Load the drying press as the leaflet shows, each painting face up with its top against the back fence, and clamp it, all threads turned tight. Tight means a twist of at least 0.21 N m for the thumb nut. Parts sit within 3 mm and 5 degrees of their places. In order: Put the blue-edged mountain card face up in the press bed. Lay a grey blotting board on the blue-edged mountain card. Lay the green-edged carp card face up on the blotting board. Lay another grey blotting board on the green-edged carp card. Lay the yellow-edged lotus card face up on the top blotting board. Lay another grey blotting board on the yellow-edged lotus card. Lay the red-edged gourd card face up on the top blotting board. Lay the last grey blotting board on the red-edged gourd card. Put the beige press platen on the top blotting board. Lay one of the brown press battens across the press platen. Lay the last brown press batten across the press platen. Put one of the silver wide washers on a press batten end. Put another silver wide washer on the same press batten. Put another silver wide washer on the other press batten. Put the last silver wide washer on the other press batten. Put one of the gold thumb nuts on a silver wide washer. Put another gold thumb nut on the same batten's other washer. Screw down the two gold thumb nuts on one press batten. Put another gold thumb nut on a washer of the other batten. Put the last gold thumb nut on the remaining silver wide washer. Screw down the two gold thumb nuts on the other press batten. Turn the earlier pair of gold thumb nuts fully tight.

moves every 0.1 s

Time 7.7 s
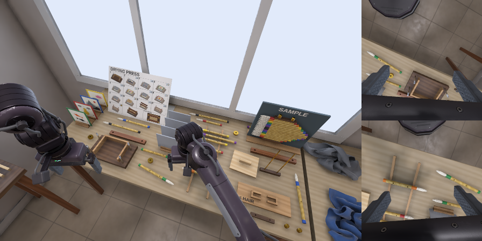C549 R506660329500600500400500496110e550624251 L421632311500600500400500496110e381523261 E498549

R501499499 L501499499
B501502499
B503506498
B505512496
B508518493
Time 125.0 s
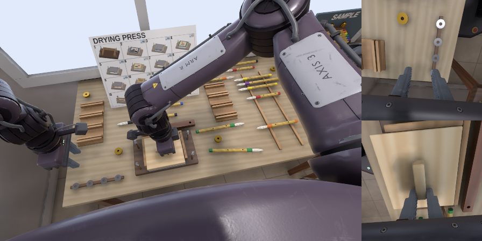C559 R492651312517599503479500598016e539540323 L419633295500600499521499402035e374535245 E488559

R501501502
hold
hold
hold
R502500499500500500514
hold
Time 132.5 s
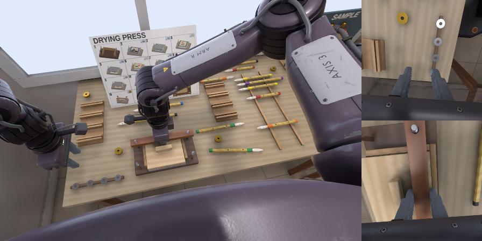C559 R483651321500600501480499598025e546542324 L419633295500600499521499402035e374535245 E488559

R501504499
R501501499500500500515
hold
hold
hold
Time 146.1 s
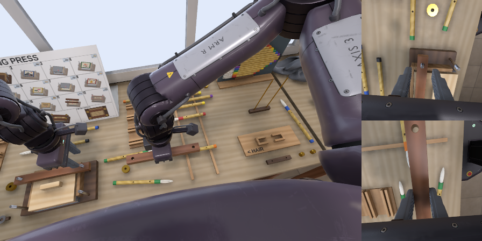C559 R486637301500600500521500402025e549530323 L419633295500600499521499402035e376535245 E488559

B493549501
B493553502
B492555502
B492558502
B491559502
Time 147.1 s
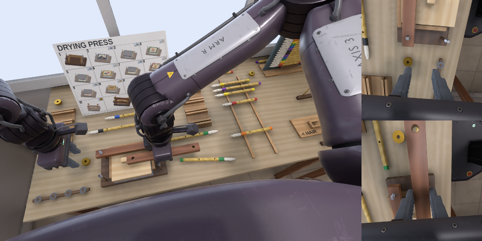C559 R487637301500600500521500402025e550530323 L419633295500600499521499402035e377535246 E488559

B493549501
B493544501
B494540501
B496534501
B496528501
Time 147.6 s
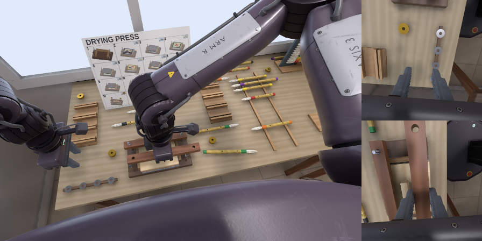C559 R487637301500600500521500402025e550530323 L420633295501600500521499402035e376535246 E488559

B497521501
B498515500
B499508500
hold
hold
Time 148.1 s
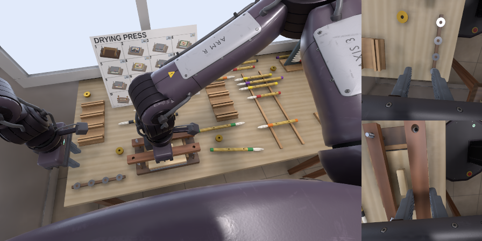C559 R487637301500600500521500402025e548530322 L420633295500600499521499402035e374535246 E488559

R504501500
R505503500500499500500
R504510499
R502515499
R501511499
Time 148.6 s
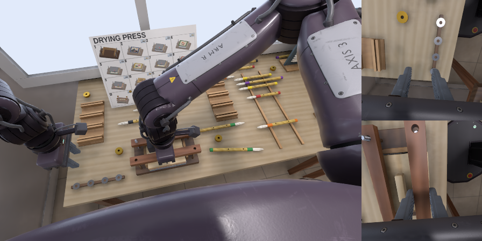C559 R488642301500600500522500402025e547533323 L419633295500600499521499402035e374535245 E488559

hold
hold
hold
hold
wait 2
R500499499
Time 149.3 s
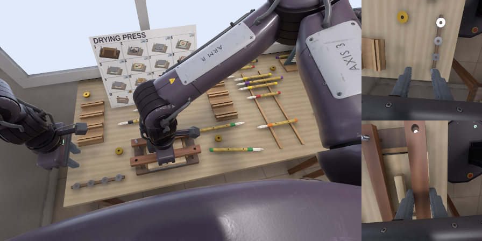C559 R488642301500600500522500402025e547534323 L419633295500600499521499402035e374535245 E488559

hold
hold
hold
R501503500
R501505500
R501506499
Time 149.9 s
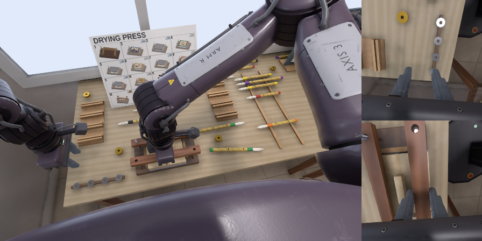C559 R488643301500600500522500402025e547535323 L419633295500600499521499402035e374535245 E488559

R501505499
hold
R502500500
hold
hold
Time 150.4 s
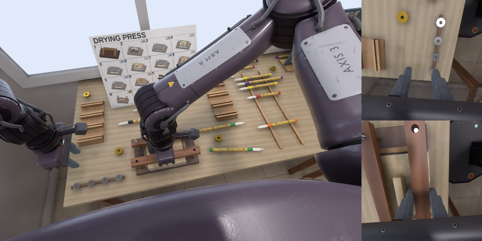C559 R488645301500600500522500402025e546536323 L419633295500600499521499402035e374535245 E488559

R501503499
R501506499
R501509499501500501500
R501510499
R501507499
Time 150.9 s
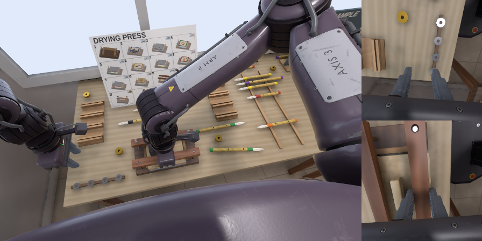C559 R488648301500600501522501402026e546538323 L419633295500600499521499402035e374535245 E488559

R500504499
hold
R501505499
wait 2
R500503498
R499501498
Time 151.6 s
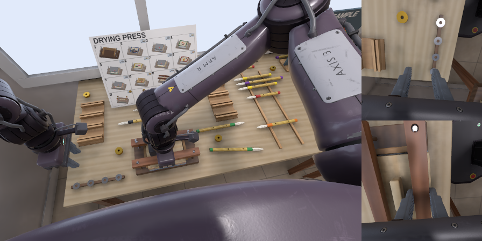C559 R488649302500600501521501402025e545538324 L419633295500600499521499402035e374535245 E488559

hold
R501500498
R503499498
hold
R503499500
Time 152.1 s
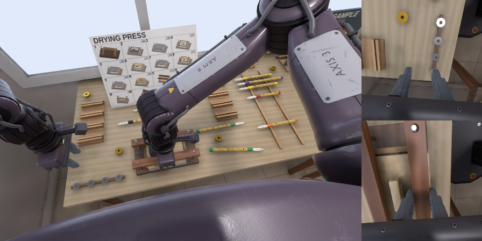C559 R488649301499600501521501402025e546539323 L419633295500600499521499402035e374535245 E488559

hold
R501499501
hold
R500499500
R499499500500500500500
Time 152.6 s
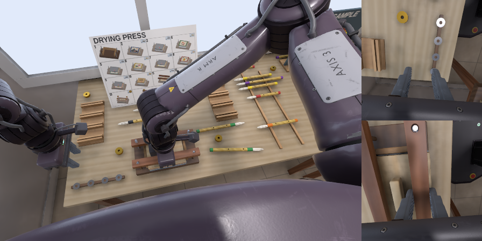C559 R488649302500600500521501402025e546539324 L419633295500600499521499402035e374535245 E488559

R499499499
R500499498
R501499498e497497499
R502500499
R502501499
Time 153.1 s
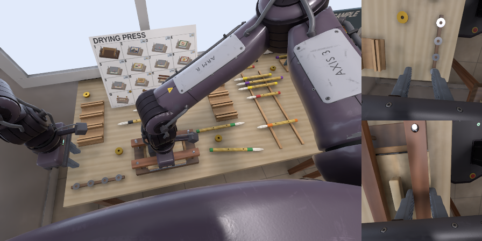C559 R488649301499600500521501402025e545538323 L419633295500600499521499402035e374535245 E488559

R502502499
hold
hold
hold
R501503499
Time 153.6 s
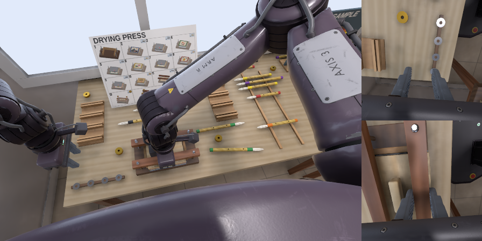C559 R488650301499600500521501402025e545538323 L419633295500600499521499402035e374535245 E488559

R501506499
R501504499
R501501500500500500515
hold
hold
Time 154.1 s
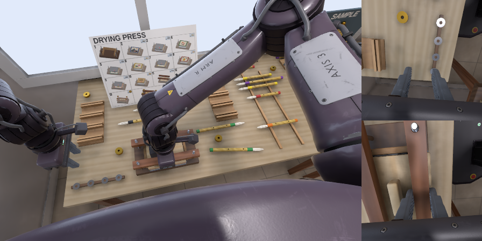C559 R488652301500600500521500402032e544540323 L419633295500600499521499402035e374535245 E488559

hold
hold
hold
R501497499 L502500499500500500509
R501486499 L508503497
R503476500 L515507495501500501500
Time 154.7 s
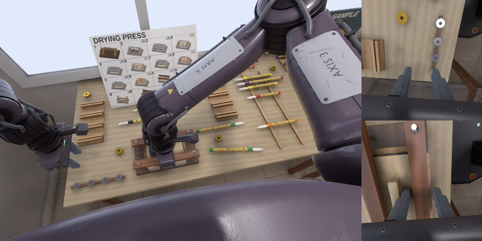C559 R488649301500600500521500402040e545538323 L420634294501600499521499402041e374535246 E488559

R512476502 L527514492e506509522
R522481505 L538522490
R535488510 L542527489
R546492514e545488495 L541529489
R551494515e550488491 L531527491
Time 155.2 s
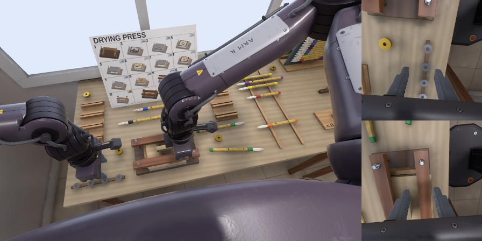C559 R502640306500600500521500402040e563530322 L439646290499600500521500402044e381541264 E488559

R552494514e554493487 L518521494
R551493513e560504482 L507511497
R550494513e563514477 L502503498
R551494514e558515472
R552494515
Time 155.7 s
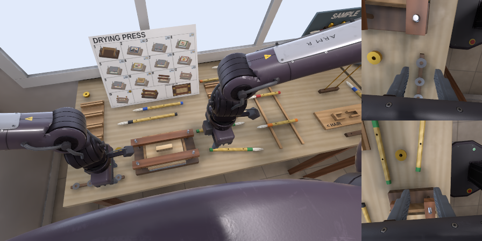C559 R530637314499600500522500402040e596533311 L444652288500600500521500402044e384544270 E488559

R552494515e546511463
R551494514e541516461
R550494514500500499500
R549494514
R539495511
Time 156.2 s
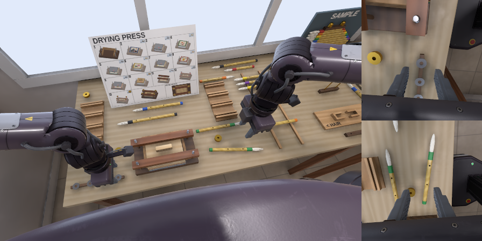C559 R558634323499600500522500402040e618540288 L443652288500600500521500402044e383544270 E488559

R527496507
R514497504
R504499502
R500499500
hold
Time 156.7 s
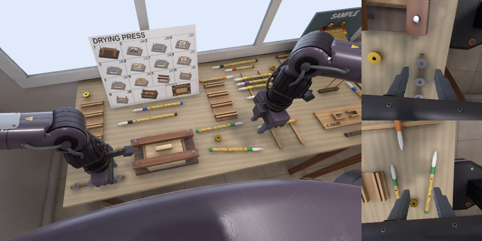C559 R566633326500600500522500402040e622542283 L443652289500600500521500402044e383544270 E488559

hold
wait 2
L499499499
R498499499 L498499500
L498500500
hold
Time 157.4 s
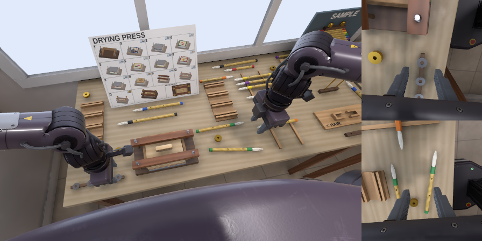C559 R566633326500600500521500402040e622542283 L443652289500600500521500402044e383544269 E488559

hold
hold
L499507499500499500500e499509499
L499515499e498519498
L499523498
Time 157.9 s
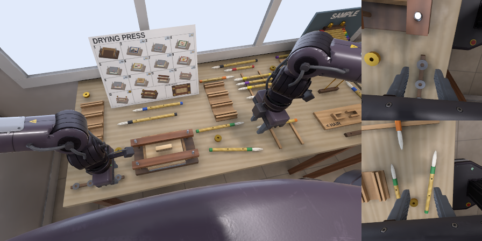C559 R566633326500600500521500402040e621542283 L443657289500600500522500402044e383549269 E488559

L499528498
R500500499 L499524498500500499500
L499515498
L499506498
hold
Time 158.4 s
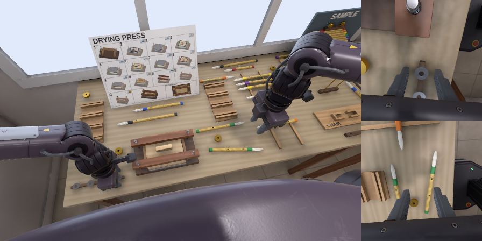C559 R566633326500600500521500402040e622542283 L442667288500600500521500402044e384555270 E488559

hold
L500499500500500500460
L500500500500500500460
L500500499501500500460
hold
L500499499500500500463
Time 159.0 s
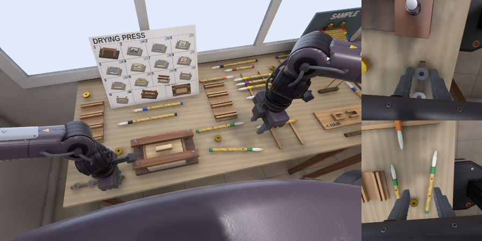C559 R566633326500600500521500402040e621542283 L442667288500600500521500402024e384555269 E488559

hold
L499497499
L499487499
L501475501
L504471506
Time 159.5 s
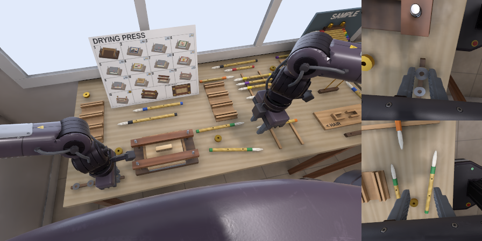C559 R566633326500600500521500402040e622542283 L443661289500600500521500402023e383552268 E488559

L509472514
L515472525
L520472534
L522472538e524482526
L522472537e523482523
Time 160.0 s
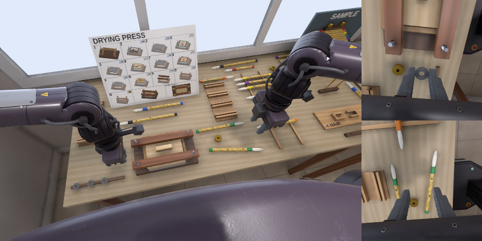C559 R566633326500600500521500402040e621542283 L451645304500600500522500402023e390543278 E488559

L519474532
L516479526
L509487516
L503494507
L500498502
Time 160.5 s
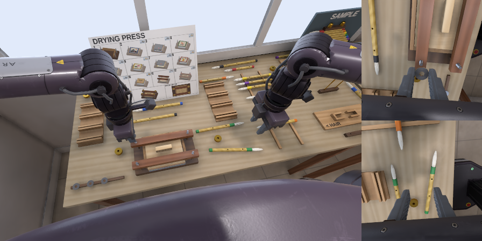C559 R566633326500600500521500402040e621542283 L458636316500600500521500402023e398539284 E488559

hold
hold
hold
L499505498
L499512498
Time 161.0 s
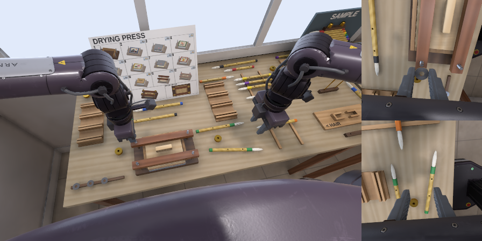C559 R566633326500600500522500402040e621542283 L458638316500600500522500402023e398539285 E488559

L499517499
L500519499
L500517498
L499512498
L499506499
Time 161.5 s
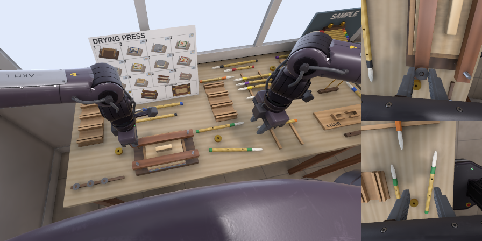C559 R566633326500600500521500402040e621542283 L458646316500600500521500402023e399544286 E488559

L499503499
hold
hold
hold
L500502499
L500504499500500500515
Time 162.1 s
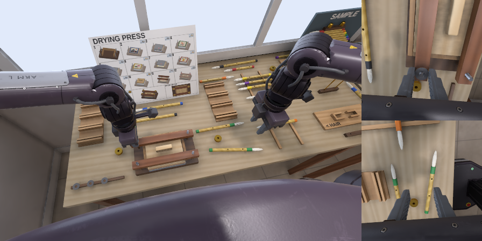C559 R566633326500600500521500402040e621542283 L459648316500600500522500402023e400545286 E488559

L499503498
hold
hold
hold
hold
L500498499
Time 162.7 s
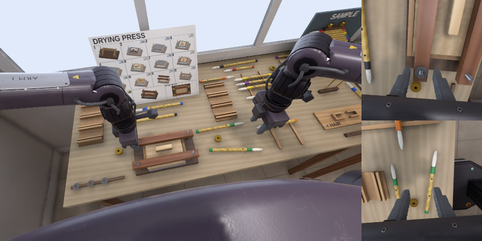C559 R566633326500600500521500402040e621542283 L459648316500600500521500402038e400546286 E488559

L499489499
L498480498500500500506
L493485492
L486496484
L475504474
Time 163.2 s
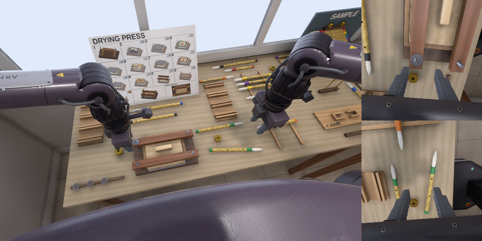C559 R566633326500600500521500402040e621542283 L454643311500600500521500402044e395543283 E488559

L467506466
L464507461
L464508460e470502461
L465512462e474504461
L469515466e478508462
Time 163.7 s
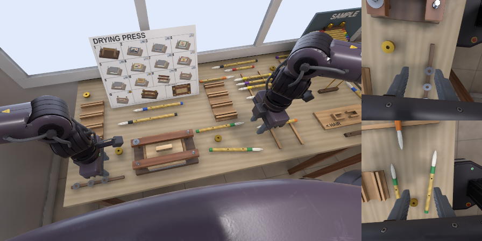C559 R566633326500600500521500402040e622543283 L435649291500600500522500402044e379545262 E488559

L478515475
L487513485
L494507493
hold
L500500500
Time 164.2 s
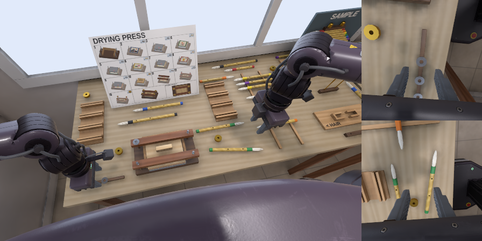C559 R566633326500600500521500402040e622542284 L430653286500600500521500402044e374547253 E488559

hold
L500501499
L500507499
L500514499
L500523499e502514506
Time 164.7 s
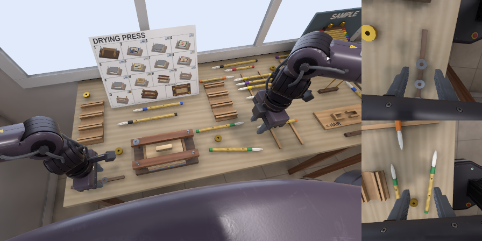C559 R566633326500600500521500402040e622542284 L430658286500600500521500402044e375548255 E488559

L500528500e502522503
L500523500e502519502
L500514499e502509503
L500506499501501500500
hold
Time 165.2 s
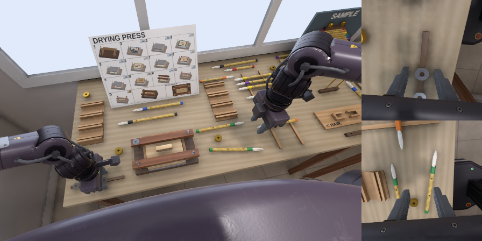C559 R566633326500600500521500402040e622542283 L430666286500600500521500402044e376555256 E488559

hold
L500499499500500500460
L500499499500500500460
L500499499500500500460
hold
L499500499500500500461
